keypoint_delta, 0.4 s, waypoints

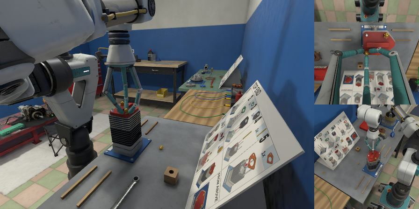R -107 205 486, 0 100 0, 81 0 59, 17, tips 0 -15 200, 13 7 199, -13 7 200. Camera 392, -1 36 93, 100 2 0

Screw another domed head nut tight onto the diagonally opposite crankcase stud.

R501502499502500497496500505t500500500i500500500m501500500
